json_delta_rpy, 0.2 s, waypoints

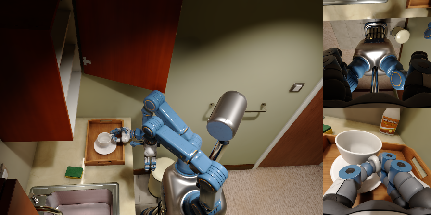R 468 -407 95, 95 -17 -27, -13 -98 15, 0, tips 0 -11 115, 16 11 121, -15 11 120. L 308 -35 451, 0 0 -100, 0 -100 0, 115, tips 0 72 116, 15 -71 117, -15 -71 117. Camera 472 614 1532, -18 -65 -74, -98 14 13

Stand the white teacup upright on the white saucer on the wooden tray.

{"right": {"position": {"x": -0.3, "y": -0.9, "z": -2.3}, "rotation": {"roll": -0.1, "pitch": -0.3, "yaw": 0.0}, "thumb": {"thumb_x": 0.0, "thumb_y": 7.6, "thumb_z": -4.5}, "index": {"index_x": -4.4, "index_y": -13.4, "index_z": -7.5}, "middle": {"middle_x": 2.2, "middle_y": -9.1, "middle_z": -4.9}}, "left": {"position": {"x": -0.3, "y": 0.1, "z": 0.0}}}
